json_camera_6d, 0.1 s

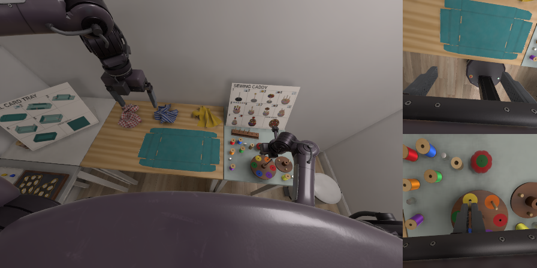R 351 108 757, 0 36 93, 100 1 -1, 5. L -229 -112 488, 0 52 85, 100 4 -3, 110. Base. Camera 821, 0 -52 -85
{"right": {"position": [0.351, 0.108, 0.757], "rotation": [0.016, -0.932, 0.363, 1.000, 0.015, -0.007], "gripper": 0.005}, "left": {"position": [-0.229, -0.112, 0.488], "rotation": [0.048, -0.851, 0.523, 0.999, 0.040, -0.025], "gripper": 0.110}, "base": [0.000, 0.000, 0.000]}

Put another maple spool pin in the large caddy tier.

{"right": {"position": [0.351, 0.112, 0.759], "rotation": [0.010, -0.932, 0.363, 1.000, 0.008, -0.004], "gripper": 0.000}, "left": {"position": [-0.229, -0.112, 0.489], "rotation": [0.048, -0.850, 0.524, 0.999, 0.040, -0.025], "gripper": 0.110}, "base": [0.000, 0.000, 0.000]}
